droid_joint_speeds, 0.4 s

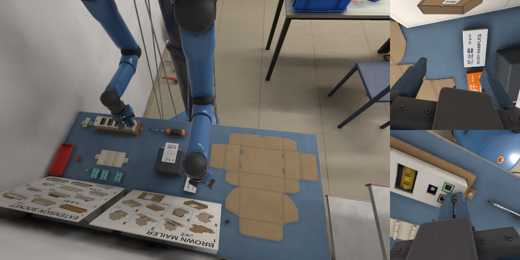R joints -24 -18 120 0 -103 149, 301 -116 61, 0 0 -100, -82 57 0, 8. L joints 25 -1 113 0 -112 -25, 388 360 107, 0 0 -100, 0 -100 0, 94. Torso joints 744. Base. Camera 503 496 921, -34 -30 -89, -50 86 -10

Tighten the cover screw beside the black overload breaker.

[0.00, 0.00, 0.00, 0.00, 0.01, 0.61, 0.94, 0.00, 0.00, 0.00, 0.00, 0.00, 0.00, 0.00, 0.000, 0.000, 0.000, 0.000]
